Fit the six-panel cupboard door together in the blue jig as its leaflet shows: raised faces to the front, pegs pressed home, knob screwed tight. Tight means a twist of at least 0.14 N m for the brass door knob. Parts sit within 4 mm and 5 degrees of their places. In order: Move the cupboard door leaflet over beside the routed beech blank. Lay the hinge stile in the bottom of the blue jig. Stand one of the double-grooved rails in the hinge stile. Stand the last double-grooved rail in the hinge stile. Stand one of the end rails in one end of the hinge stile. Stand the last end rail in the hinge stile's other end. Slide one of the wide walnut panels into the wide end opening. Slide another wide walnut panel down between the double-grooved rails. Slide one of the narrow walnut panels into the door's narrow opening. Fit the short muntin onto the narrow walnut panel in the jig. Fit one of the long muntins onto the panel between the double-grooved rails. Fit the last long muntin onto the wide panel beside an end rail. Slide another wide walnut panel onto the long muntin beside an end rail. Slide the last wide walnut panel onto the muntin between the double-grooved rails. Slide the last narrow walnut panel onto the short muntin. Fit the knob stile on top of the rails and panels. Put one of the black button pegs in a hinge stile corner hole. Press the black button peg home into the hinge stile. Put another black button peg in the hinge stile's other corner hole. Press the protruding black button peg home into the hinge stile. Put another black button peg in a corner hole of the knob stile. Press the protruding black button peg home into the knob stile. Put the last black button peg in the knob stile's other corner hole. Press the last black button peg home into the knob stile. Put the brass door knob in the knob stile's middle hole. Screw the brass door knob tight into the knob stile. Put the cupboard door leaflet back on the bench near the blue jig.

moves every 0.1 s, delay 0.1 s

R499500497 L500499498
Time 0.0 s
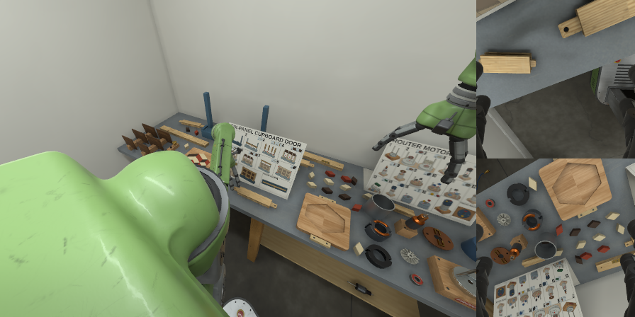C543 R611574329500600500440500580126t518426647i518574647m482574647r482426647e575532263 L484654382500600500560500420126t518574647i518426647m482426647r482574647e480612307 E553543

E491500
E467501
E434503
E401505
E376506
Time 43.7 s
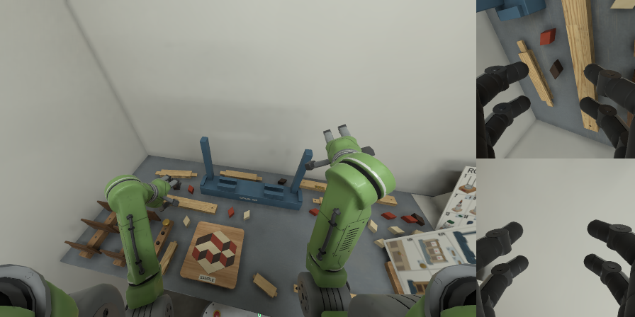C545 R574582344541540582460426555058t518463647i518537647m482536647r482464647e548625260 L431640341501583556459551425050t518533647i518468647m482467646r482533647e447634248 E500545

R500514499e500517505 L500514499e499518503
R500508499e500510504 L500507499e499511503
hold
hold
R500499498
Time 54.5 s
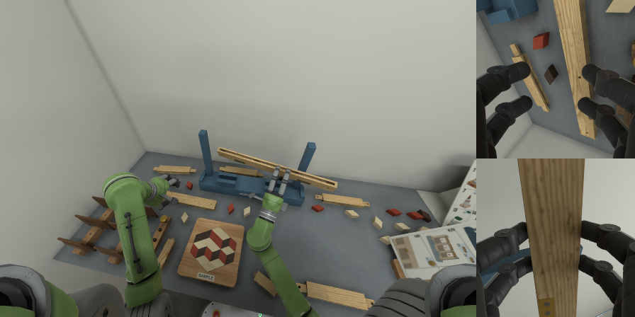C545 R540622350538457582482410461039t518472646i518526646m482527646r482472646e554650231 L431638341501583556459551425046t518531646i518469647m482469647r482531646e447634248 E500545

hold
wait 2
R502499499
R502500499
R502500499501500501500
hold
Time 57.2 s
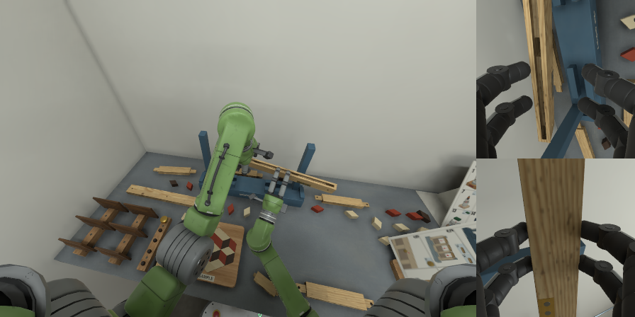C545 R540624350538458582483409461039t518472646i518526646m482527646r482472646e553650231 L509608354514590540460543419046t518531646i518469647m482469647r482531646e469604277 E500545

L535494503488499502500
L522498502489499502500
L509500501493499501500
hold
hold
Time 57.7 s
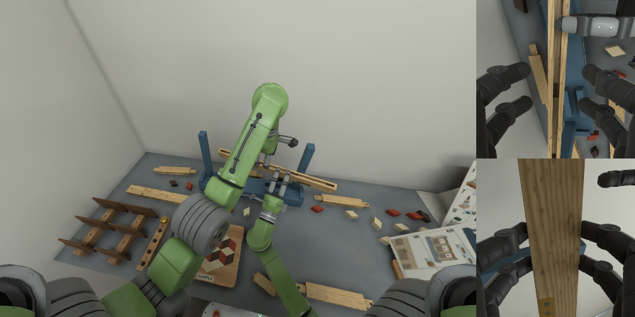C545 R540624350538458582483409461039t518472646i518526646m482527646r482472646e553650231 L523606355510597523460525412046t518531646i518469647m482469647r482531646e479586286 E500545

L498499498
hold
hold
L499512501502500499500e497509496
L499523504503500498500
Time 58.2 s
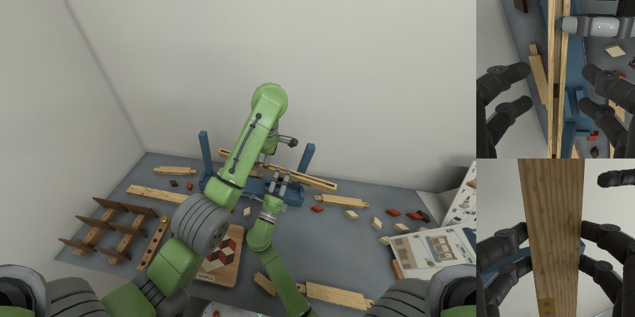C545 R540624350538457582483409461039t518472646i518526646m482527646r482472646e553650231 L523606356511596524460526412046t518531646i518469647m482469647r482531646e479586286 E500545

L499526504503500498500
L500521504
L501520504
L502518504
L501511502
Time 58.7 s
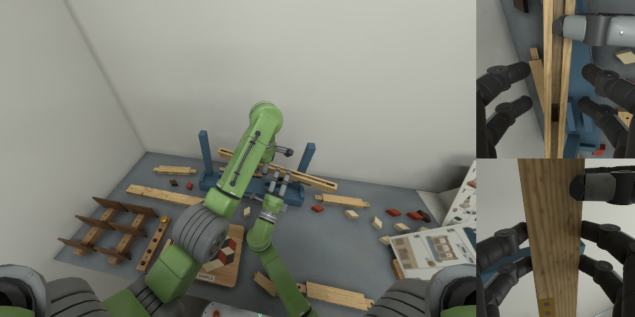C545 R541623350538457582483409461039t518472646i518526646m482527646r482472646e553650231 L523619359513595527461530413046t518531646i518469647m482469647r482531646e478595285 E500545

L500503500
hold
hold
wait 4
L498499498
hold
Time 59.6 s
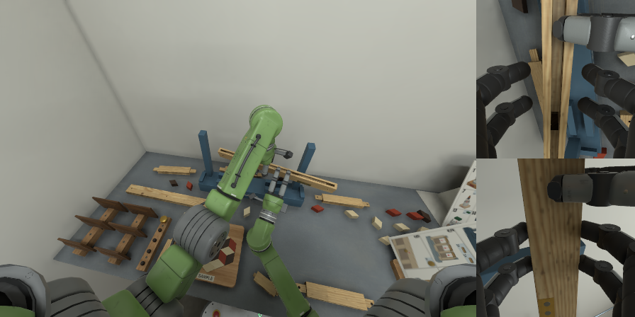C545 R540623350538457582483409461039t518472646i518526646m482527646r482472646e553650231 L524621359513595527461530413046t518531646i518469647m482469647r482531646e478597285 E500545

hold
hold
Lt500496500i500505500m500505500r500495500
hold
Lt500496500i500506500m500505500
Lt500496500i500506500m500505500r500495500
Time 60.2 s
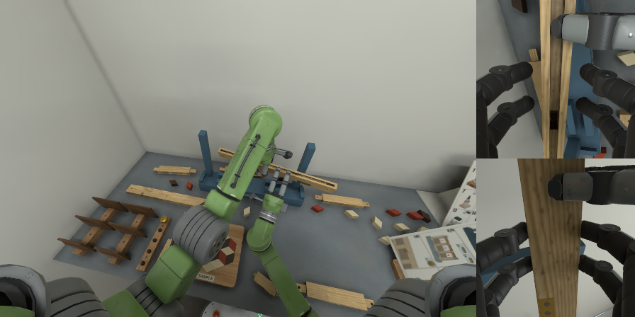C545 R540623350538457582483409461039t518472646i518526646m482527646r482472646e553650231 L523621359513595527461530413040t518528646i518472647m482472647r482528646e478597285 E500545

Lt500496500i500506500m500505500r500496500
Lt500496500i500506500m500505500r500496500
Lt500496500i500506500m500505500r500496500
Lt500496500i500506500m500505500r500496500
Lt500496500i500506500m500505500r500496500
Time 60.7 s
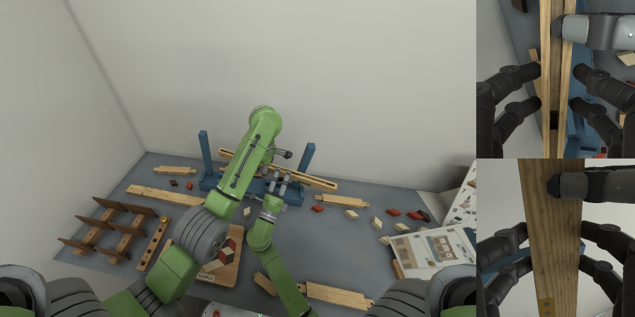C545 R540623350538457582483409461039t518472646i518526646m482527646r482472646e553650231 L523621359513595527461530413026t518522646i518480647m482479647r482522646e478597285 E500545

Lt500496500i500501499m500505500r500496500
Lt500496500i500500499m500505500r500496500
R499498499i500464485m500463485r500539482 Lt500501500i500503499m500502499r500499500
Lt500491496i500519493m500516493r500486494
Lt500481492i500532485m500529485r500473487
Lt500474487i500539477m500537478r500463479
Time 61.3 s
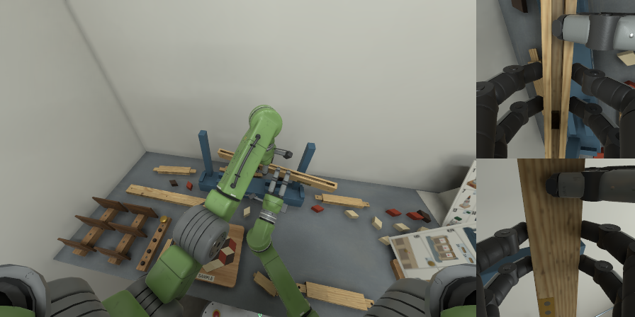C545 R540623350538457582483409461039t518472646i518526646m482527646r482472646e553650231 L523620359513595527461530413018t518518646i518484647m482484647r482518646e478597285 E500545

Li500537478r500464480
Lm500535479
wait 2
R499499499500500500500t500515496i500481495m500480495r500521494
Rt500499500i500499500m500499500r500501500
Ri500501500m500501500r500499500
Rt500499500i500501500m500501500r500499500
Rt500499500i500501500m500502500r500499500
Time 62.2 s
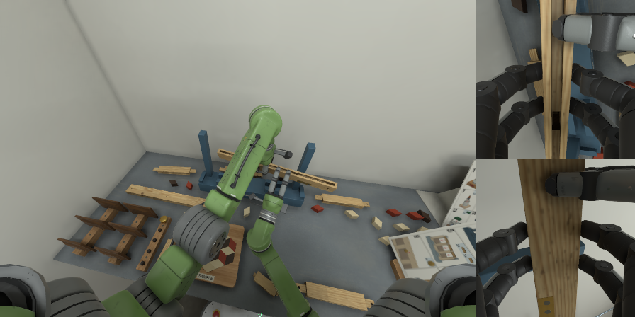C545 R540623350538458582483409461043t518469646i518528646m482528647r482470646e553650231 L523621359513595527461530413015t518516645i518485646m482485646r482517646e478597285 E500545

Rt500498500i500502500m500502500r500498500
Rt500491500i500511500m500510500r500492500
Rt500488500i500512500m500511500r500488500
Rt500491500r500491500
Rt500498500r500496500
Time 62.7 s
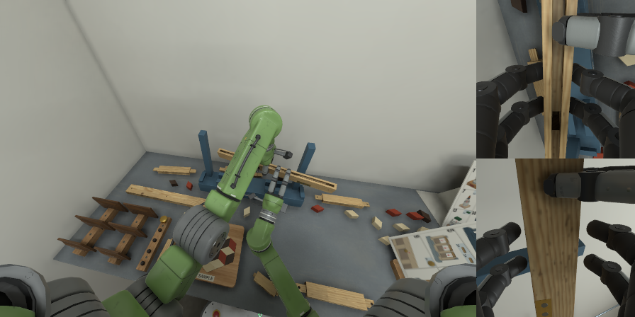C545 R540623350538458582483409461063t518459646i518538646m482538647r482461647e553650231 L523621359513595527461530413015t518517646i518485646m482485646r482517646e478597285 E500545

hold
Rm500501500
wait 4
R498499498
hold
hold
hold
R497501495 L504493508
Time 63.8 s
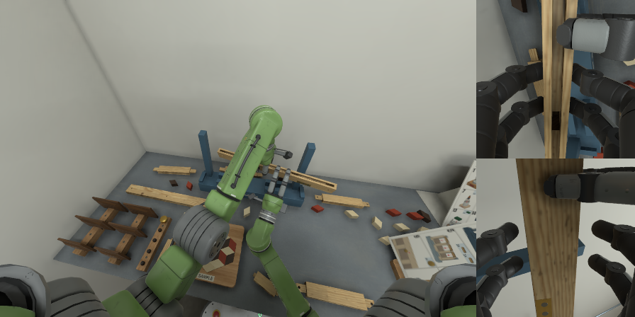C545 R540623350538458582483409461066t518459646i518541646m482540647r482458647e553650231 L523621359513595527461530413015t518517646i518485646m482485646r482517646e478597285 E500545

R495504490 L508489516500499500500
R494506487 L507488514496494504500
R493507485 L501494505491490508500
R493505482 L491509496489488508500
R494501481 L482528490489488507500
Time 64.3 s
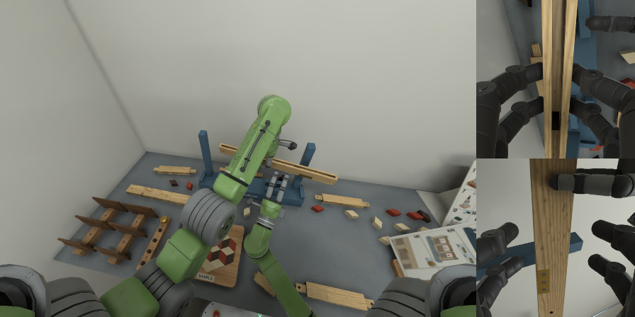C545 R538625345538458582483409461066t518459646i518541646m482540647r482458647e556650229 L526618364505598521466521408015t518516645i518485646m482485646r482517646e483587292 E500545

R496491483 L476539491491491504500
R499482485 L474540495493494501500
R500480487e504497496 L472539499495496499500e485525502
R500483487 L471536502495497498500
R501486488 L472528504496498497500
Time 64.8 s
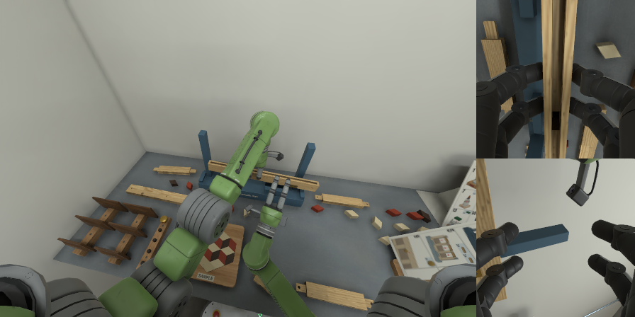C545 R537621337538458582483409461066t518459646i518541646m482540647r482458647e561648225 L514637361496600505479505402015t518516645i518485646m482485646r482517646e479592293 E500545

R500489490 L476517506497499496500
L485507504
hold
R500499498 L499498498500500500500
L500498498
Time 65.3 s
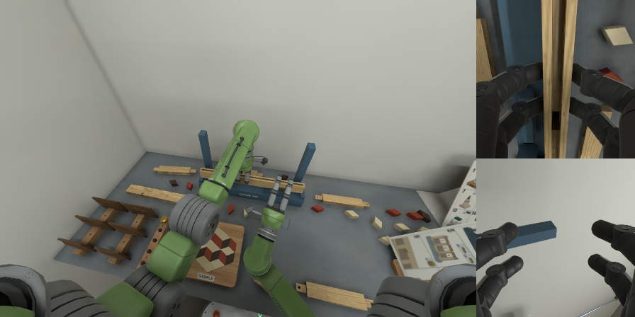C545 R537616334538458582483409461066t518459646i518541646m482540647r482458647e563648223 L504646364500600501481501402015t518516645i518485646m482485646r482517646e473598294 E500545

L501499500
L502502507501500498500
L504506514501501497500
L503508513501501497500
L502508508
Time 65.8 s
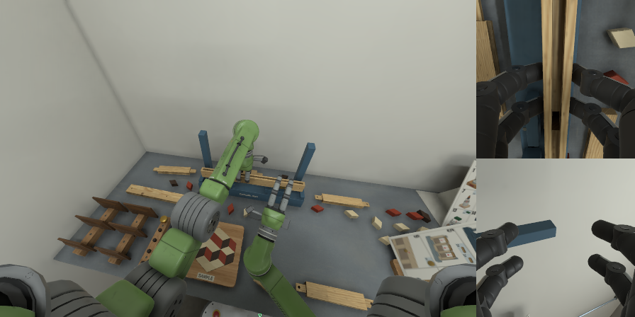C545 R537616334538458582483409461066t518459646i518541646m482540647r482458647e563648224 L506648367502600501481501402015t518516645i518485646m482485646r482517646e474598297 E500545

L500508503501500498500
L500507500
L499505499
hold
hold
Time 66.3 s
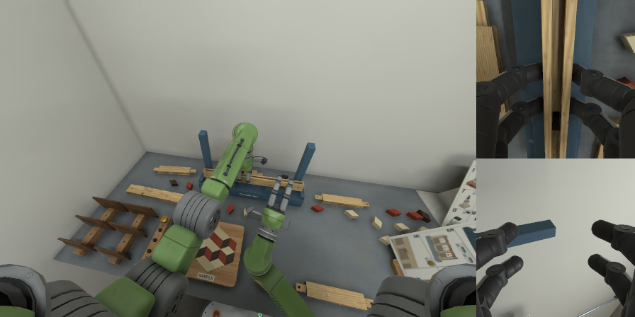C545 R537616334538458582483409461066t518459646i518541646m482540647r482458647e563648224 L506652369504600502481502402015t518516645i518485646m482485646r482517646e474600298 E500545

hold
L500502499
L499506500
L497505500500500499500
L496502500i500536479m500534480r500464479
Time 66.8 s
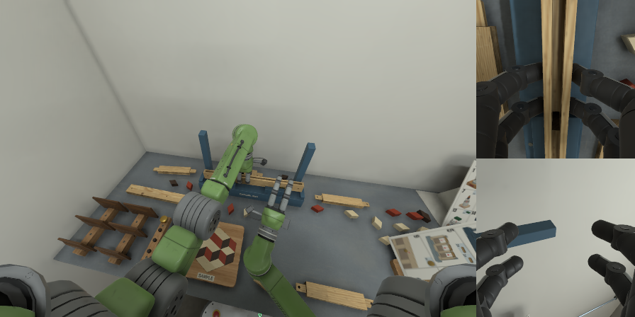C545 R537616334538458582483409461066t518459646i518541646m482540647r482458647e563648224 L506654369504600501481502402015t518517645i518485646m482486646r482517646e473601298 E500545

L497502500501500500500
R499499499 L498503499501500502500
L500505499
L501506499
hold
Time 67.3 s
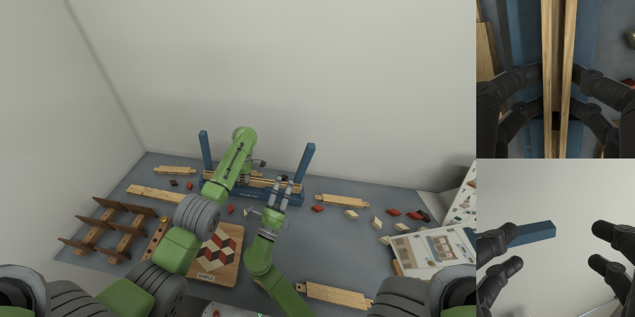C545 R537616334538458582483409461066t518459646i518541646m482540647r482458647e563648224 L505656369503600502481502402015t518516645i518485646m482485646r482517645e473602298 E500545

hold
L500501499t500481491i500528486m500527486r500472486
Lt500493498i500510497m500510497r500490497
Lt500501500i500499500m500499500r500500501
Lt500501500i500499500m500499500r500501500
Lt500502500i500499500m500499500r500501500
Lt500502500i500499500m500499500r500502500
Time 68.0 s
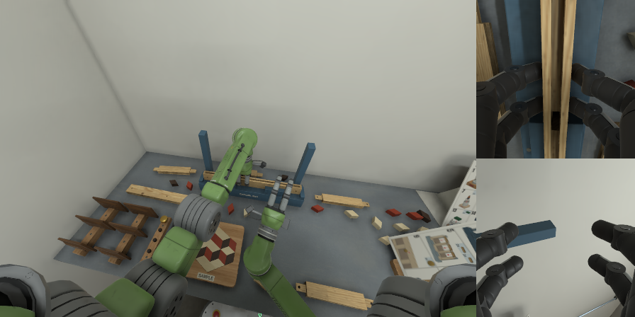C545 R537616334538458582483409461066t518459646i518541646m482540647r482458647e563648224 L506657369503600502481503402020t518518646i518483647m482483646r482519646e473603298 E500545

Lt500506500i500493500m500493500r500505500
Lt500511500i500487499m500487500r500512500
Lt500509500r500510500
Li500493500r500506500
Lm500497500
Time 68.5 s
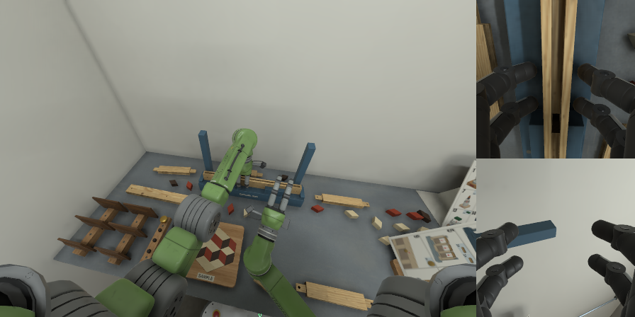C545 R537616334538458582483409461066t518459646i518541646m482540647r482458647e563648223 L506658369503600502481502402040t518529646i518473646m482473646r482528646e473603297 E500545

L499499499
hold
hold
L499487499t500500501
L499475499
L499469499
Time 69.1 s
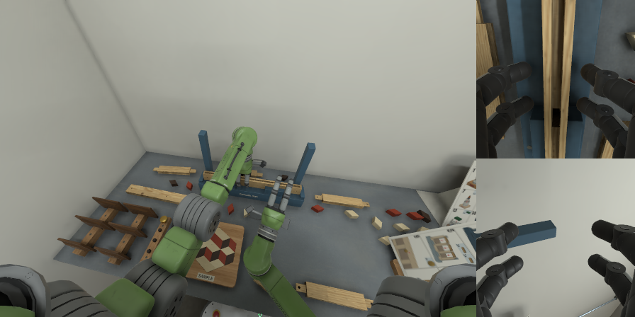C545 R537616334538458582483409461066t518459646i518541646m482540647r482458647e563648223 L505654369503600502481503402044t518530647i518470647m482470646r482530646e473602297 E500545

L500472498
L500482499e501492502
L499493499e501499501
hold
hold
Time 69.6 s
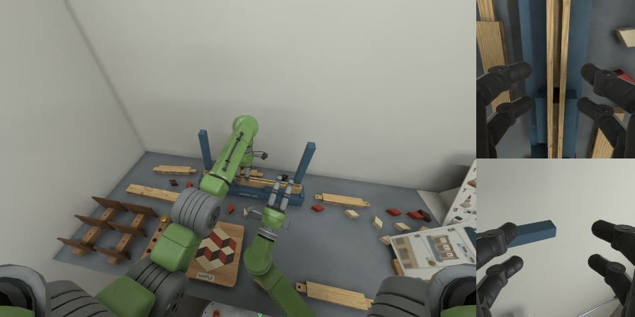C545 R537616334538458582483409461066t518459646i518541646m482540647r482458647e563648224 L505644369503600502481503402044t518530647i518470647m482470646r482530646e473596298 E500545

B500500499
B501503490
B503509473
B506515456
B508519443
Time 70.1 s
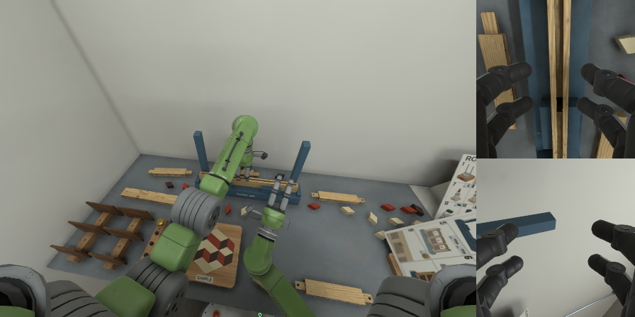C545 R537616334538458582483409461066t518459646i518541646m482540647r482458647e563648225 L505644369503600502481503402044t518530647i518470647m482470646r482530646e472596298 E500545

B509520437
B509520438
B508518446
B505513460
B502506478
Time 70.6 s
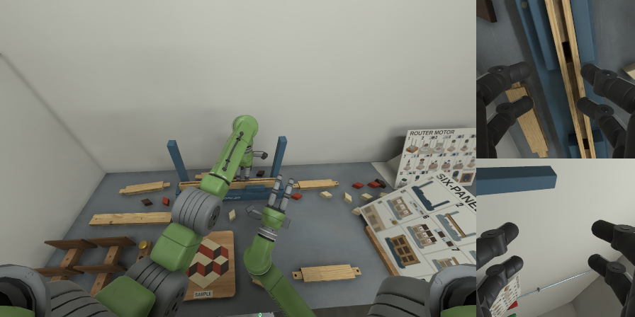C545 R537616334538458582483409461066t518459646i518541646m482540647r482458647e564648224 L506644369503600502481502402044t518530647i518470647m482470646r482530646e474596297 E500545

hold
hold
hold
hold
hold
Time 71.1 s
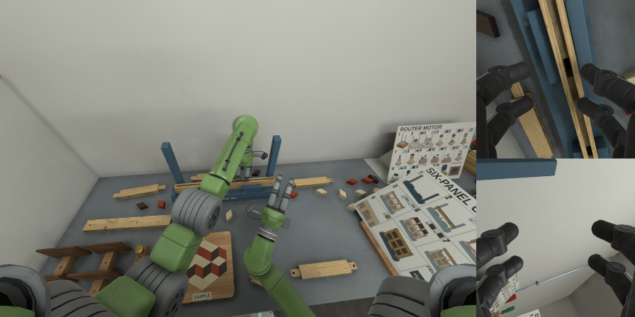C545 R537616334538458582483409461066t518459646i518541646m482540647r482458647e563647224 L505644369503600502481503402044t518530647i518470647m482470646r482530646e473596298 E500545

hold
hold
hold
L498498499
L490491505500498500500
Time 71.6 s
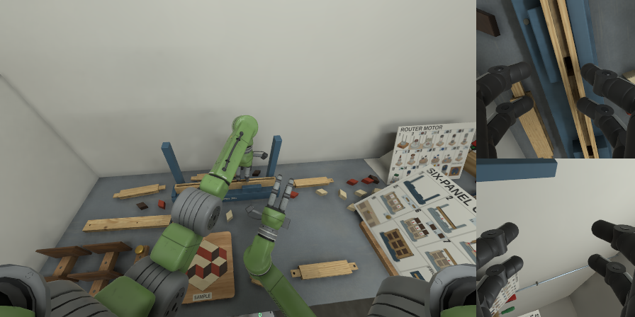C545 R537616334538458582483409461066t518459646i518541646m482540647r482458647e563647224 L505644369503600502481503402044t518530647i518470647m482470646r482530646e474596298 E500545

L480484511500495500500
L468485518499492501500
L460492522499489501500
L459507523499489501500
L462522522500490501500
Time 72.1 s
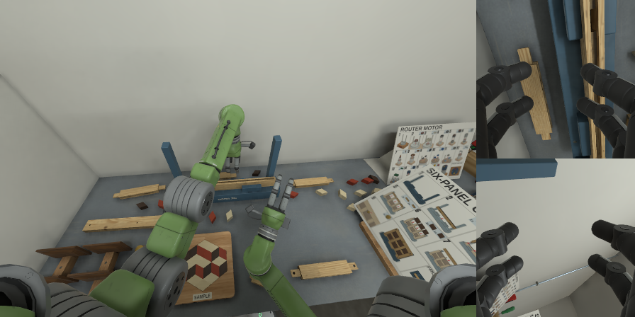C545 R537616334538458582483409461066t518459646i518541646m482540647r482458647e563648224 L491640378502600501494501400044t518530647i518470647m482470646r482530646e469590303 E500545

L466532519500492501500
L471536516501493501500
L478535512501493501500
L485530508501494500500
L492517503501497500500
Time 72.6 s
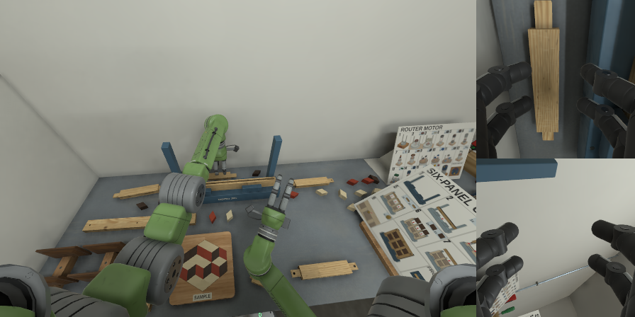C545 R537616333538458582483409461066t518459646i518541646m482540647r482458647e563647223 L476657387500600499508499400044t518530647i518470647m482470646r482530646e462595310 E500545

L498506500
hold
hold
hold
hold
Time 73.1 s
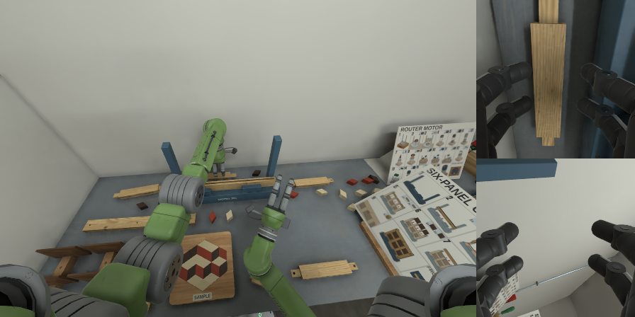C545 R537616334538458582483409461066t518459646i518541646m482540647r482458647e563647223 L475660387500600500510500400044t518530647i518470647m482470646r482530646e461597311 E500545

L501499500
hold
hold
hold
L492498497t500502500i500498500m500498500r500502500
L485497497e493505497
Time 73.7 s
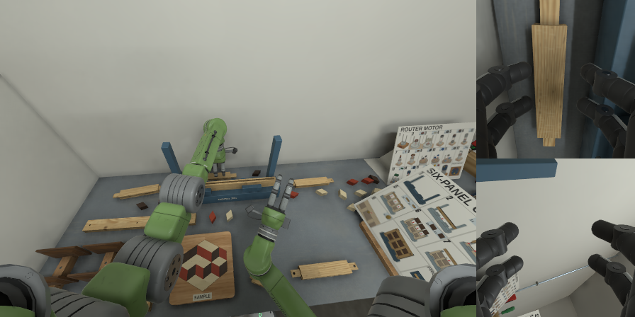C545 R537616334538458582483409461066t518459646i518541646m482540647r482458647e563647223 L475660388500600500510500400044t518530647i518470647m482470646r482530646e461596311 E500545

L483499497e492505497
L486501497e494504498
L492501498e497501499
Le499500500
hold
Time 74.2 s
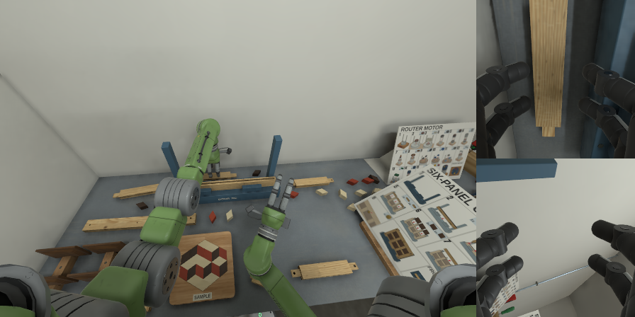C545 R537615334538458582483409461066t518459646i518541646m482540647r482458647e563648223 L468660387500600500510500400047t518532647i518469647m482468646r482531646e458598310 E500545

hold
L507497500
L514496500
L516498500
L513501500
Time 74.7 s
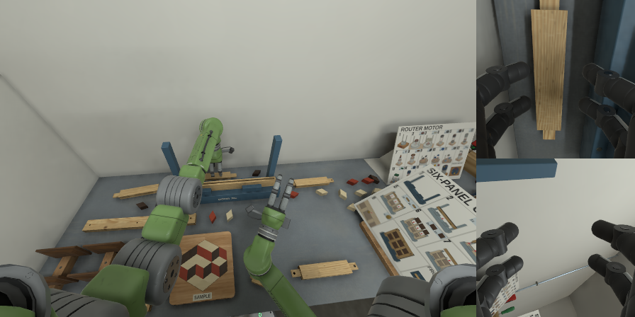C545 R537615334538458582483409461066t518459646i518541646m482540647r482458647e563647223 L472659387500600500510500400047t518532647i518468647m482468646r482531646e460597310 E500545

L507500500
L502499499
hold
hold
hold
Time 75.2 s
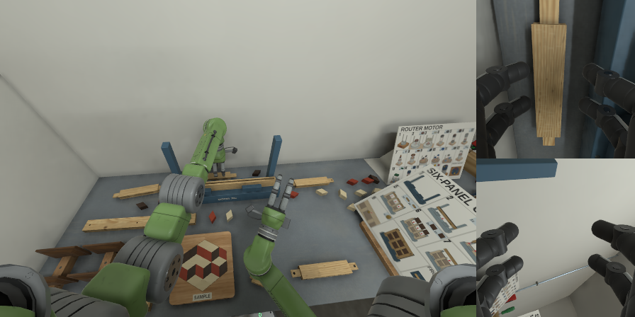C545 R537615334538458582483409461066t518459646i518541646m482540647r482458647e563647223 L475659388500600500510500400047t518532647i518468647m482468646r482532646e461596311 E500545

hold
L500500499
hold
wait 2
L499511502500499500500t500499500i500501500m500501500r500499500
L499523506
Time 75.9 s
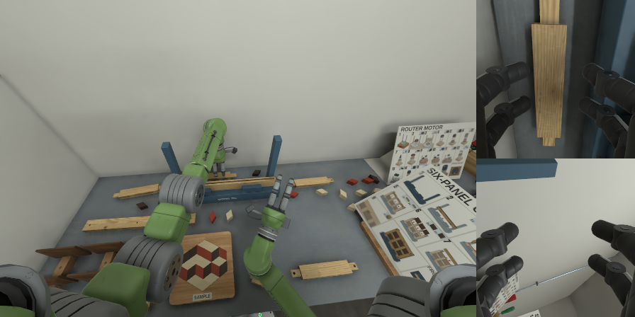C545 R537615334538458582483409461066t518459646i518541646m482540647r482458647e563647223 L475659388500600500510500400047t518532647i518468647m482468646r482532646e461597311 E500545

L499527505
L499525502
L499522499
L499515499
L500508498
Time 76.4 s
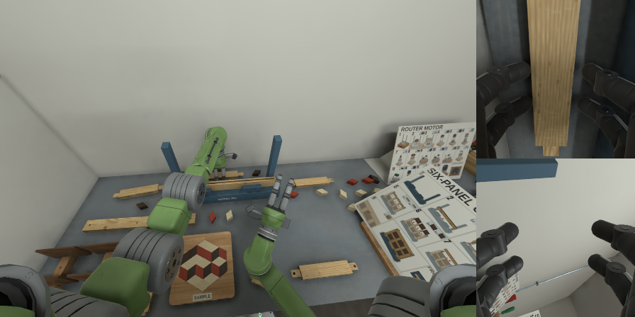C545 R537615333538458582483409461066t518459646i518541646m482540647r482458647e563647223 L474672390500600500511500401046t518531647i518469647m482469646r482531646e461599314 E500545

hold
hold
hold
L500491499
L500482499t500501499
